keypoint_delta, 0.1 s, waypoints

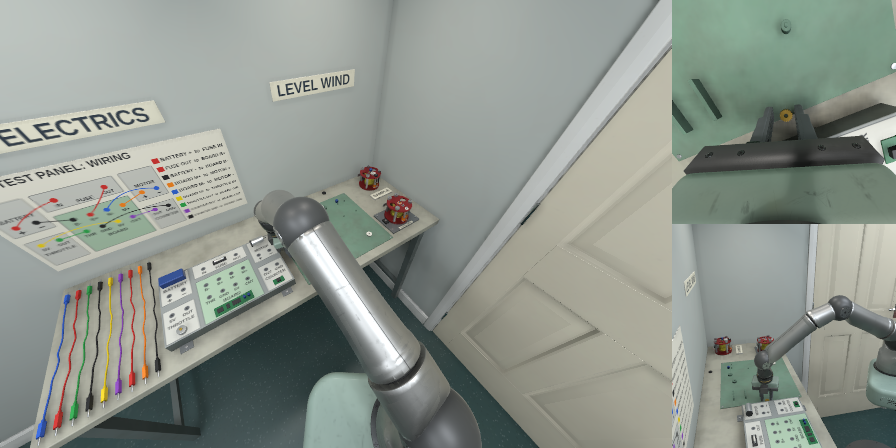R -181 705 548, 20 98 5, 25 0 -97, 30. Head 2 45. Camera 719, 0 71 70, 100 0 0

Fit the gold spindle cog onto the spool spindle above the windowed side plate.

R499500500510500471495500529 E498499
